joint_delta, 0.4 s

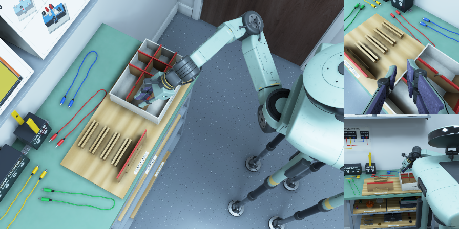R joints 53 102 -65 123 -89 74 38, 702 153 163, 49 36 -79, 60 -80 0, 20. Torso joints 599. Base. Camera 414 674 1489, 11 -36 -93, -91 -41 5

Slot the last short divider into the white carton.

R416475494455552479348500 B500500500
